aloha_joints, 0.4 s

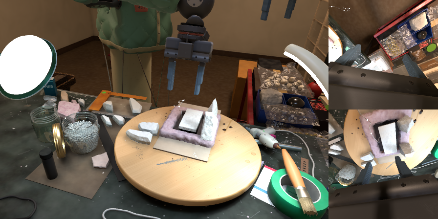R joints 109 39 -112 94 -90 81 -80, 876 -229 930, 16 -17 -97, 73 69 0, 60. L joints 108 47 -93 104 104 -97 58, 756 215 1070, 0 0 -100, 0 100 0, 110. Torso joints 543. Camera 1339 -539 1189, -75 42 -51, 47 88 3
[1.890, 0.818, -1.624, 1.813, 1.819, -1.689, 1.004, 1.00, 1.902, 0.677, -1.955, 1.639, -1.564, 1.415, -1.397, 0.55, 0.543]

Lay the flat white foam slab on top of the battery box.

[1.889, 0.816, -1.624, 1.810, 1.818, -1.689, 1.002, 1.00, 1.925, 0.710, -1.948, 1.668, -1.555, 1.440, -1.406, 0.55, 0.543]
